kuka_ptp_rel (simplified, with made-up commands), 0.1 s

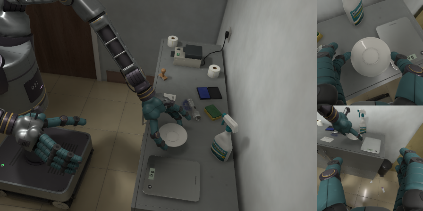R joints 53 28 3 145 125 58 -114, 572 -381 256, 89 19 -42, 26 -96 11, 202, tips 0 -119 232, 37 116 235, 0 116 235, -37 116 235. L joints -30 72 -24 79 132 2 -38, 944 -124 103, 59 -19 -78, -32 -95 -1, 142, tips 0 89 232, 37 -124 232, 0 -81 235, -37 -125 232. Torso joints 237. Camera 950 -973 1157, -7 69 -72, 98 17 7

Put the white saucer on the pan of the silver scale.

L: PTP_REL {A1 1.57, A2 1.11, A3 3.70, A4 -3.49, A5 -1.13, A6 -3.12, A7 -1.44}
L: GRIP(126.9)
